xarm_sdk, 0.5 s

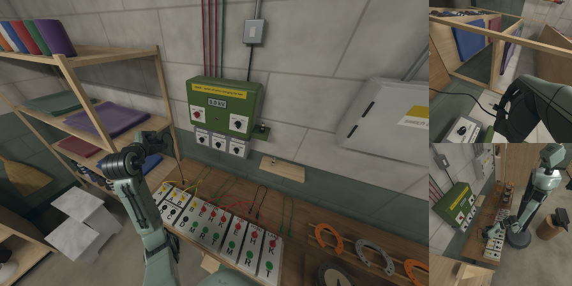R 507 -417 448, -14 -91 -38, 99 -15 0, 0, tips 22 46 129, 25 70 132, 8 54 76, -13 52 68. Base. Head -62 38. Camera 71 -78 839, 37 -70 -62, -88 -47 0
arm.set_servo_cartesian([507.2, -416.7, 447.9, 179.7, 67.4, 81.1])
arm.set_gripper_position(0)
arm.move_thumb(21.9, 46.1, 128.8)
arm.move_index(24.7, 70.5, 131.9)
arm.move_middle(8.2, 54.1, 75.8)
arm.move_ring(-13.3, 52.1, 67.6)
base.move(0.0, 0.0, 0.0)
head.move(-62.0, 38.0)

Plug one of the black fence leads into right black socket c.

arm.set_servo_cartesian([472.1, -382.1, 540.7, 178.8, 79.8, 70.8])
arm.set_gripper_position(1)
arm.move_thumb(26.5, 72.4, 110.7)
arm.move_index(29.9, 43.4, 112.4)
arm.move_middle(8.2, 53.7, 76.0)
arm.move_ring(-13.3, 52.2, 67.6)
base.move(0.1, 0.0, 0.0)
